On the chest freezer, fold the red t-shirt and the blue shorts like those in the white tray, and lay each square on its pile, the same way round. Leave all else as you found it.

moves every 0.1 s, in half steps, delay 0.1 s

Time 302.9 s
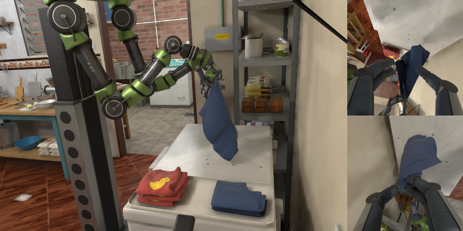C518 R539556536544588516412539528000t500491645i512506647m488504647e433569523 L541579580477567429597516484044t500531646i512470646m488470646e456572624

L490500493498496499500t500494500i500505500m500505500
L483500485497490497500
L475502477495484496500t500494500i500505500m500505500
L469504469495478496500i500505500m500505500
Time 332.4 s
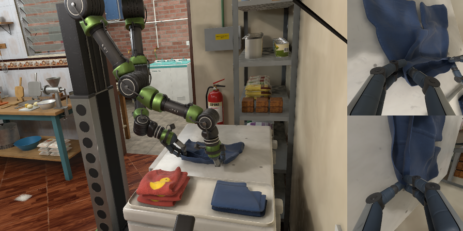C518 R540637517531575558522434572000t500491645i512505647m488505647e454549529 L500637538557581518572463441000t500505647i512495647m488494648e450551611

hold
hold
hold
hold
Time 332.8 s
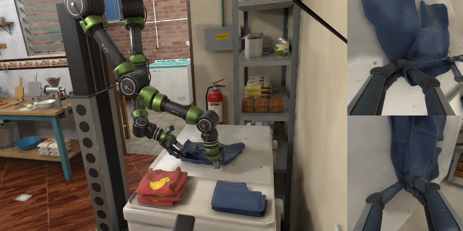C518 R540638516531575559522434572000t500491645i512505647m488505647e455549529 L499638537557580518571463440000t500505647i512495647m488494648e450550608

hold
hold
R499496504 L499498504
R498496506
hold
L499498504
R499498504
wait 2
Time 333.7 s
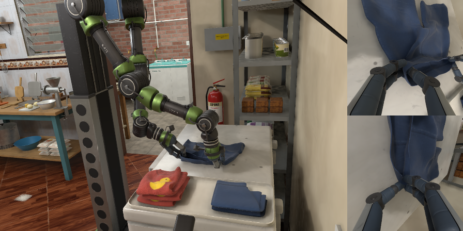C518 R540638516531575559522434572000t500491645i512505647m488505647e455549529 L499638538557580518571463440000t500505647i512495647m488494648e450550608

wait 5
R499500504t500509496i500494497m500492496 Lt500487493i500508496m500511495
Rt500501498i500502498m500501498 L498502499t500498496i500499498m500501497
R499502504t500491500i500511500m500511499 Lt500512498i500488499m500489498
R499502504t500487501i500515500m500515500 L497504497t500518499i500485500m500484499
R498502506t500486501i500515501m500516500 L496504499t500519500i500483501m500483500
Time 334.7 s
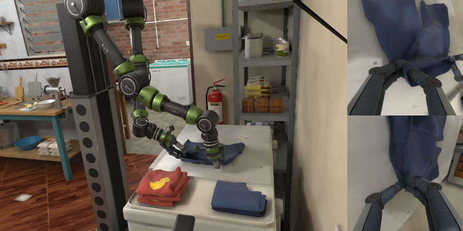C518 R540639516531575559522434572000t500490644i512508646m488507646e455549529 L499639537557580518571463440000t500507645i512493646m488493646e450549607

R498502506t500493500i500508500m500509500 L496504499t500510501i500490501m500490501
R498498506t500498500i500503500m500503500 L496502499t500503500i500496500m500496500
L496500499
R497494503 L496498499
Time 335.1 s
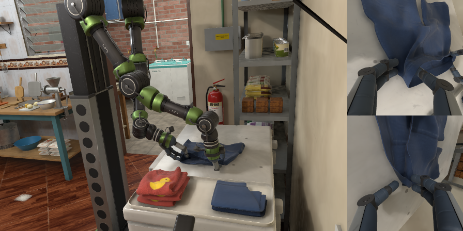C518 R540639517531575559522434572025t500478645i512520646m488521646e455549529 L499639537557580518571463440028t500524646i512478647m488478647e450548605

R496496501 L496498499
R496498499
R495500495498500499500 L496498499
R494502490496498501500 L494496498498500501500
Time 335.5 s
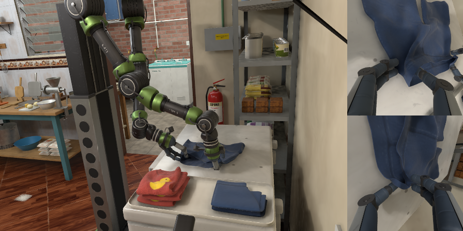C518 R540639517531575559522434572025t500479645i512520646m488520647e455549529 L498639536557580518571463440028t500523645i512478646m488478646e450548604

R494504484494498500500 L493494496
R491506479491496502500 L489492495495500503500
R489506472489496503500 L488488492493500502500
R488504468484496504500 L484484491493500502500
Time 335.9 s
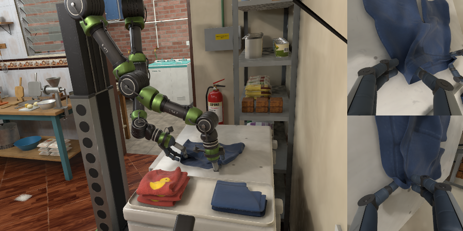C518 R539640514530576557522436574024t500479645i512520646m488520647e455549528 L497639535556581517571463441028t500523645i512478646m488478646e449548605

R485504463482496503500 L484480491491500504500
R485502463481494503500t500497501 L483474493486500504500
R483500464481494503500t500496501 L485472496479498507500
R482496466485492502500 L486464498473498509500
